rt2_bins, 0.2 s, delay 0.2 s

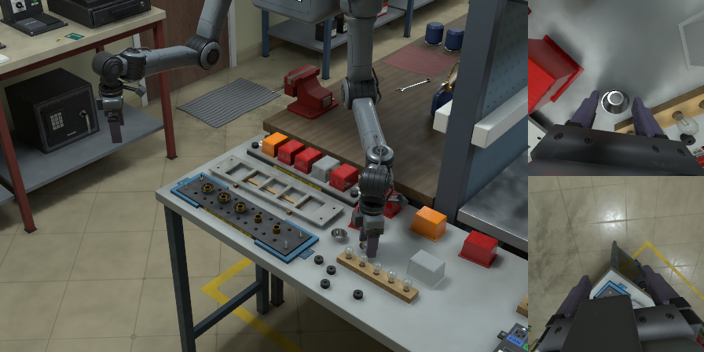R 540 -246 208, 0 0 -100, -63 -78 0, 94. L 274 494 22, 0 0 -100, 64 77 0, 59. Base. Camera 1418 1213 1154, -59 -58 -56, -69 72 -1

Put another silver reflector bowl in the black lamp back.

0 128 128 128 128 128 128 0 128 128 128 128 128 128 139 128 128 128
